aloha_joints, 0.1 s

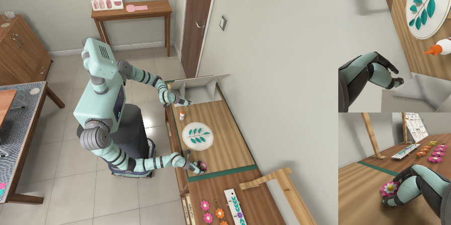R joints 22 11 -7 83 -6 -48 115, 625 -230 20, 69 44 -58, 53 -85 0, 30, tips 12 10 105, 13 69 105, 5 37 62. L joints 45 30 -42 121 40 -133 50, 504 168 189, 38 69 -61, -88 47 0, 6, tips 13 -26 104, 13 -53 105, 5 -36 62. Torso joints 266. Base. Camera 410 -517 1065, -3 55 -83, 100 7 1
[0.778, 0.523, -0.725, 2.117, 0.706, -2.321, 0.879, 0.07, 0.013, -0.026, 0.104, 0.013, -0.053, 0.105, 0.005, -0.036, 0.062, 0.392, 0.184, -0.117, 1.448, -0.107, -0.832, 2.006, 0.38, 0.012, 0.010, 0.105, 0.013, 0.069, 0.105, 0.005, 0.037, 0.062, 0.266, 0.000, 0.000, 0.000]

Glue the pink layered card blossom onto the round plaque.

[0.778, 0.523, -0.726, 2.116, 0.705, -2.320, 0.879, 0.07, 0.013, -0.027, 0.105, 0.013, -0.053, 0.105, 0.005, -0.036, 0.062, 0.396, 0.184, -0.122, 1.439, -0.121, -0.831, 2.025, 0.38, 0.012, 0.010, 0.105, 0.013, 0.069, 0.105, 0.005, 0.037, 0.062, 0.267, 0.000, 0.000, 0.000]
